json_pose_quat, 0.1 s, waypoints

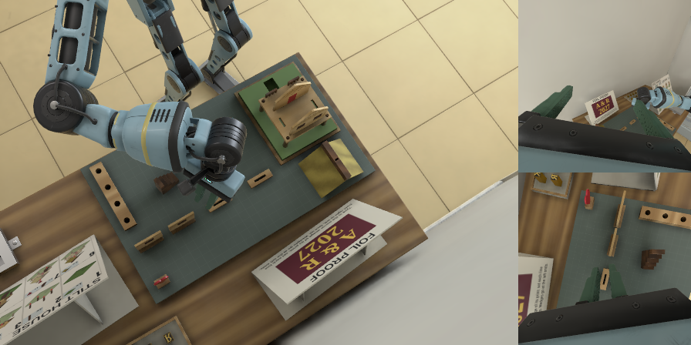R 501 -419 126, 8 -34 -94, -98 -22 0, 17. L 461 44 522, 65 -75 -15, -76 -62 -19, 110. Base. Camera 725 -606 1310, -15 25 -96, 70 71 8
{"right": {"position": [0.501, -0.419, 0.126], "rotation": [0.111, 0.769, -0.614, 0.139], "gripper": 0.017}, "left": {"position": [0.461, 0.044, 0.522], "rotation": [0.213, 0.654, -0.381, 0.618], "gripper": 0.110}, "base": [0.000, 0.000, 0.000]}

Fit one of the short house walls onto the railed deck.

{"right": {"position": [0.505, -0.452, 0.113], "rotation": [0.130, 0.668, -0.723, 0.119]}, "left": {"position": [0.460, 0.044, 0.521], "rotation": [0.213, 0.655, -0.381, 0.617]}}
